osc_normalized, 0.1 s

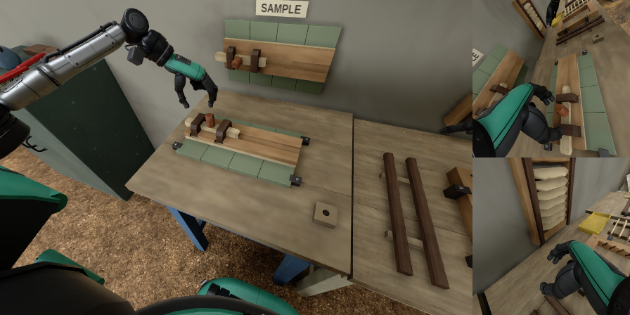R 640 -339 142, 58 27 -77, 42 -91 0, 48, tips 15 15 125, 24 78 125, 6 78 125, -10 40 66, -21 39 59. L 524 324 150, -2 -3 -100, -46 89 -2, 56, tips 15 -11 124, 24 -82 125, 6 -82 125, -10 -41 66, -21 -39 60. Base. Head 22 44. Camera 123 30 466, 59 27 -77, 37 -93 -4

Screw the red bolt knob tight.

[0.000, 0.000, 0.000, 0.000, 0.000, 0.000, -0.01, 0.000, 0.000, 0.000, 0.000, 0.000, 0.000, 0.000, 0.000, 0.000, 0.000, 0.000, 0.000, 0.000, 0.000, 0.000, -0.035, 0.080, 0.047, -0.025, 0.013, 0.088, -0.16, 0.000, 0.000, 0.000, 0.000, 0.000, 0.000, 0.000, 0.000, 0.000, 0.000, 0.000, 0.000, 0.000, 0.000, 0.000, 0.000, 0.000, 0.000, 0.000, 0.000]
